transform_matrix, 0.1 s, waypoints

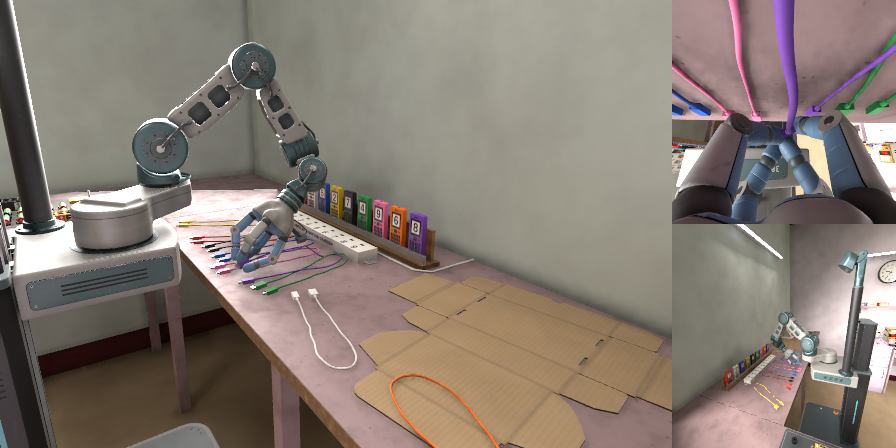R 303 -31 44, -76 -5 -65, -41 -73 54, 0, tips 0 -11 150, 25 0 158, 0 4 149, -11 0 153. Base. Camera -41 -921 416, 54 79 -30, 83 -56 1
matrix: 0.502 -0.411 -0.761 0.303 -0.677 -0.734 -0.049 -0.031 -0.538 0.540 -0.647 0.044; gripper: 0.000; thumb: 0.000 -0.011 0.150; index: 0.025 0.000 0.158; middle: 0.000 0.004 0.149; ring: -0.011 0.000 0.153
base: 0.000 0.000 0.000

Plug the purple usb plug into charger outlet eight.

matrix: 0.508 -0.417 -0.753 0.301 -0.676 -0.736 -0.049 -0.030 -0.534 0.534 -0.656 0.030; thumb: 0.000 0.002 0.143; index: -0.017 0.000 0.129; middle: 0.000 -0.016 0.133; ring: 0.018 0.000 0.131
